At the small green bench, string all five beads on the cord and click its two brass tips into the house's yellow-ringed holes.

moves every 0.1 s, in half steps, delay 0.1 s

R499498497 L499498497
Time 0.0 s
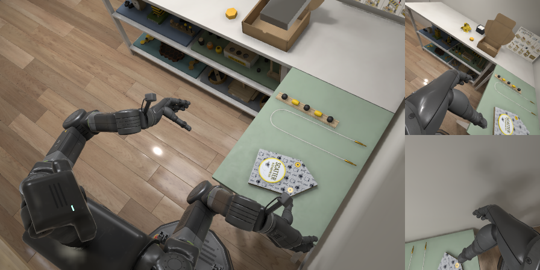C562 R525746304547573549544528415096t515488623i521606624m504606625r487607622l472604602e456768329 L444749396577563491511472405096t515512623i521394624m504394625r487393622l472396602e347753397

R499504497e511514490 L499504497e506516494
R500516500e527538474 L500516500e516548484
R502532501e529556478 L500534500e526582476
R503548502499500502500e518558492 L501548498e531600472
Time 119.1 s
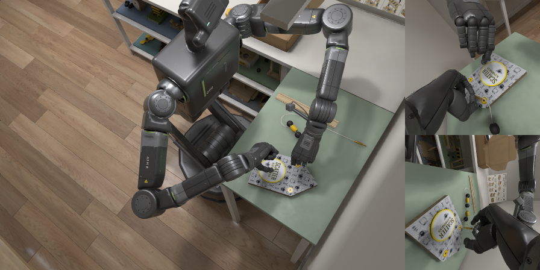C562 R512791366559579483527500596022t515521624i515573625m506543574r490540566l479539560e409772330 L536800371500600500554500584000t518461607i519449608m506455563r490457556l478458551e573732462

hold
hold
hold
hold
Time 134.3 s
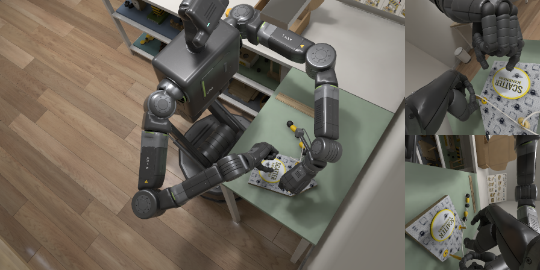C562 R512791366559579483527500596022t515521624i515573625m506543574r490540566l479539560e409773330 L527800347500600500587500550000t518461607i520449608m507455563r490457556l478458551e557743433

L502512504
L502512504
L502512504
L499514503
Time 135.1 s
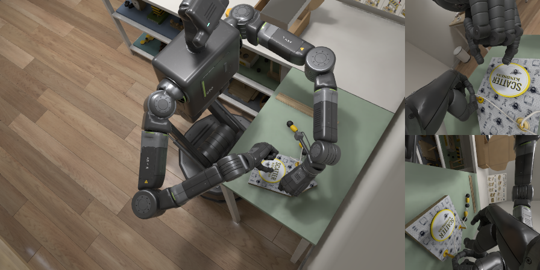C562 R512791366559579483527500596022t515521624i515573625m506543574r490540566l479539560e409773330 L527807347500600500587500550000t518461607i520449608m507455563r490457556l478458551e557747433

L498522505
L500520504t500495497i500505498e496508497
L502516504e496504497
Lm500500501r500500501l500500501
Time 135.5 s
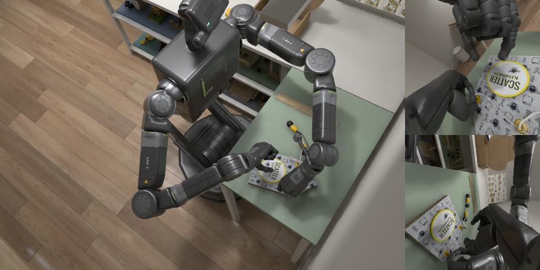C562 R512791366559579483527500596022t515521624i515573625m506543574r490540566l479539560e409773330 L526810348500600500587500550000t518461607i519449607m507455563r490457556l478458551e557749433

Lt501494498i501505498
hold
Lr500500499l500500499
Lm500500499
L499500503t500496498i500503498m500500501r500500501l500500501
L499492503t500501499i499497500m500501505r500503503
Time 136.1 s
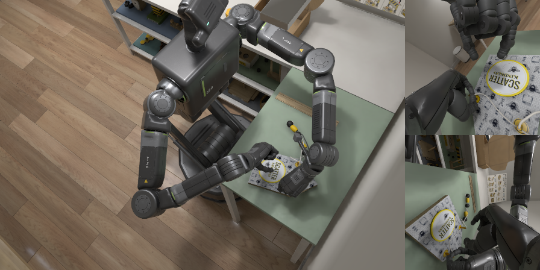C562 R512791366559579483527500596022t515521624i515573625m506543574r490540566l479539560e409772330 L526811348500600500587500550000t518461606i519449607m507455563r490457556l478458551e557749433

L499488503t500505500i499492500m500501509r500502505l501503506
L499488503t500506501i499491501m500501505r500502508l501502506
L502480499t500505501
L505472497m499500502l500500503
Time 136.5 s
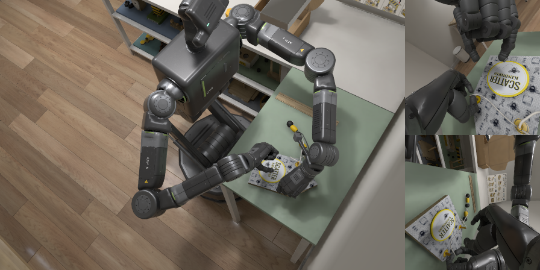C562 R512791366559579483527500596022t515521624i515573625m506543574r490540566l479539560e409772330 L526810348500600500587500550002t518466606i518441608m507457570r490460563l479461557e557748433

L506474494m499500504
L506484494m500500502
Lm500500502
L502496499
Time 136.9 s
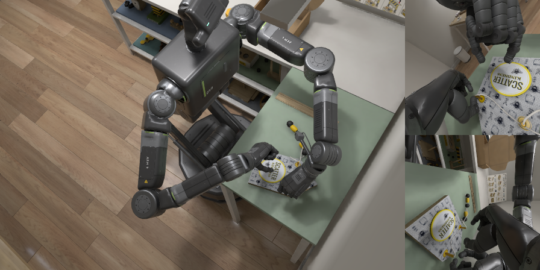C562 R512791366559579483527500596022t515521624i515573625m506543574r490540566l479539560e409772330 L527806346500600500587500550004t518467606i518439608m506457573r490460566l478461559e556747432

hold
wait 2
Lt500496500i500505500
Lt500495500
Li501505500
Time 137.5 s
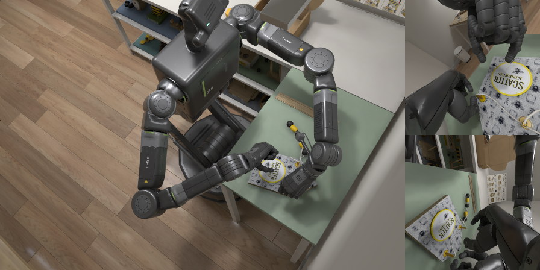C562 R512791366559579483527500596022t515521624i515573625m506543574r490540566l479539560e409772330 L527806346500600500587500550000t518464607i518442608m506457574r490460566l478461559e556747432

Li501505500
Li501505500
Lt500499500i500504500
Lt500498500i500503499
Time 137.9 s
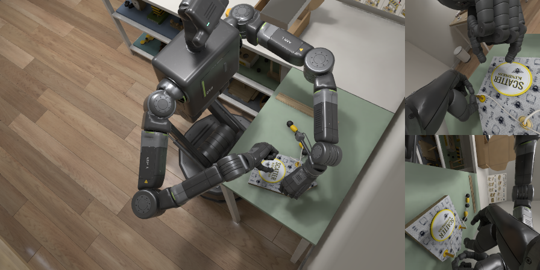C562 R512791366559579483527500596022t515521624i515573625m506543574r490540566l479539560e409772330 L527806346500600500587500550000t518462607i519447608m506457574r490460566l478461559e556747432

Lt500496500
L499500503t500495500
L499506503t500497498i501504498
L499514503m500500497r500500497l501500497
L501518502
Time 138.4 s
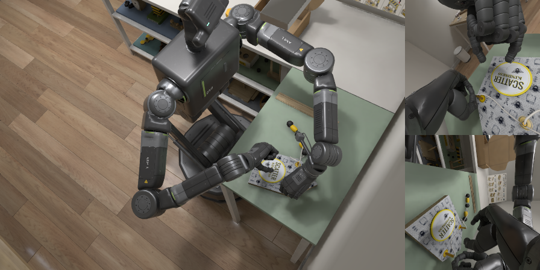C562 R512791366559579483527500596022t515521624i515573625m506543574r490540566l479539560e409772330 L527806346500600500587500550000t517459607i519448608m506457574r490460566l478461559e556747432

L501520502m500500497r500500497
L501522502t501492495i501508495m500500497r500499498l500499498
L500528504t503485491i503514491m500500497
L502532504t504480487i504518487m500500497r500499497l500499498
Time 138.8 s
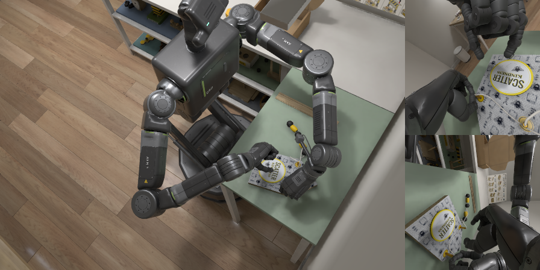C562 R512791366559579483527500596022t515521624i515573625m506543574r490540566l479539560e409772330 L527809346500600499587500550000t518460605i520450606m506457570r490460562l479460556e555750431

L502530504t503480487m500500497l500499498
Lm500500497r500500497l500499498
Lm500500497r499499497l500499498
Ll500499498
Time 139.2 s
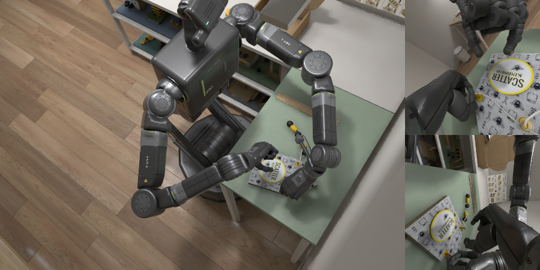C562 R512791366559579483527500596022t515521624i515573625m506543574r490540566l479539560e409772330 L527811346500600499586501550000t517460604i520450606m506457566r490459559l478459553e555750431

Lm500499498
Rt500498500i500502500 Lr500499499l500500499
R491494496t500493500i500506500 L500512504t502487494i502511493m500500501r500500501l501501500e502496499
R479488491 L502492504t500504502i499491501m500500502r500502503l500501501
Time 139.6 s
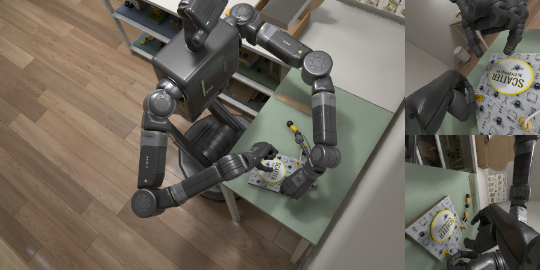C562 R512791366559579483527500596025t515519624i516575625m506543574r490540566l479539560e408772330 L527811346500600499586500550000t517460605i520450606m506456564r490458557l478458552e555750431

R462478484 L509466509499500498500t498521504i496475503m500500506r500501507l501503505
R450470479 L516440514493500499500t498524504i496474503m500500505r500501505l501502507
R437464475 L540420529485500497500t498521502i496478502m500500506
R429462470 L564414543475500495500t500510500i499490500m500500506r500500502l500500503e558456576
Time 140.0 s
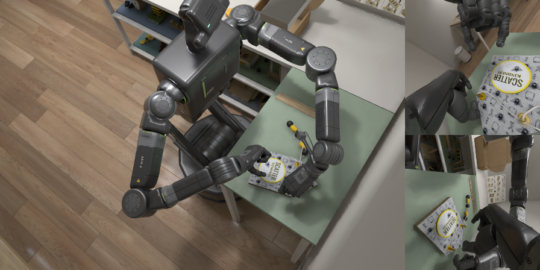C562 R503786361559579483527500596031t515514624i515579625m506543574r490540566l479539560e398767331 L531802348501600496587501550026t515482609i516424609m506456570r490460563l479461558e560745436

R430462467 L584418553469500494500m500500504r500500502e564462595
R438466469 L588428555468500495500i500499500r500500502l500500501e559476602
R451474476 L580446548472500494500r500500502e545492585
R463480481 L564460539478500496500e532500569
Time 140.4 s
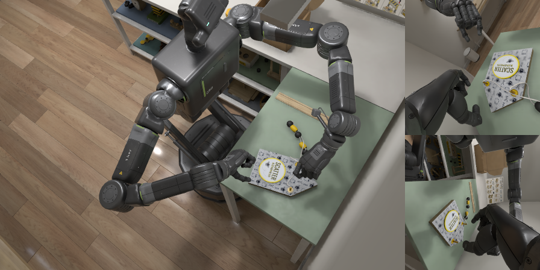C562 R491780356560579483527500596031t515514624i515579625m506543574r490540566l479539560e386760333 L545789356505597478587507549032t516485608i516420609m506456574r490460565l479461559e569740450

R476486490 L537476523486500499500
L515490512
hold
hold
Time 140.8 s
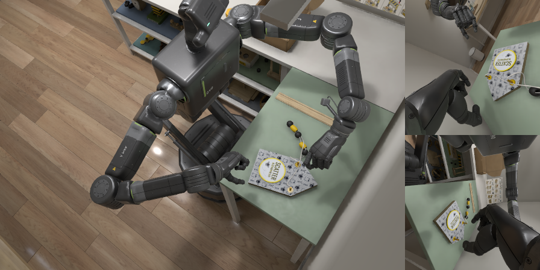C562 R487778354559579483527500596031t515514624i515579625m506543574r490540566l479539560e380755336 L552785359506595469587510549032t516485608i516420609m506456574r490460566l479461560e573740460

hold
L499498503
hold
hold
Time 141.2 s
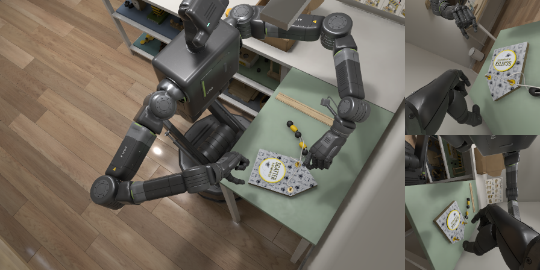C562 R487778353559579483527500596031t515514624i515579625m506543574r490540566l479539560e381755336 L552785359506595470587510549032t516485608i516420609m506456574r490460566l479461560e573740460

hold
hold
hold
hold
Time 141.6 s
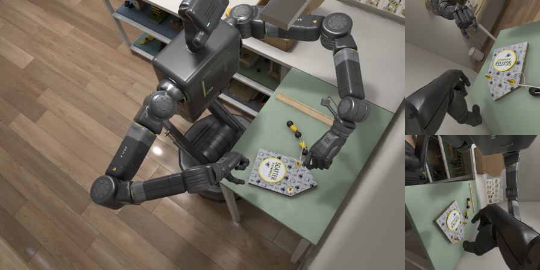C562 R487778353559579483527500596031t515514624i515579625m506543574r490540566l479539560e381755336 L552785359506595470587510549032t516485608i516420609m506456574r490460566l479461560e573740460

done
